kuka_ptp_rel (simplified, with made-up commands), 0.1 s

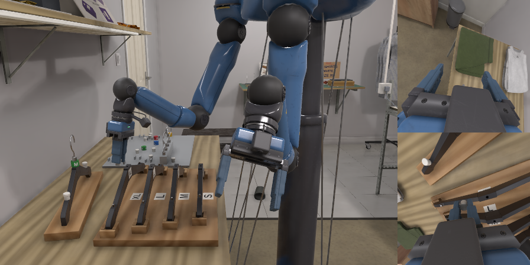R joints -25 26 96 0 -111 55, 552 9 181, 18 9 -98, -48 -86 -16, 19. L joints 52 0 140 0 -100 25, 335 539 258, 40 51 -77, 91 -31 27, 94. Torso joints 710. Base. Camera 562 1052 528, -25 -93 -25, -96 26 -2

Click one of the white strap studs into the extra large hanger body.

R: PTP_REL {A1 -1.89, A2 3.12, A3 -5.60, A4 -0.12, A5 1.21, A6 -0.83}
R: GRIP(0.0)
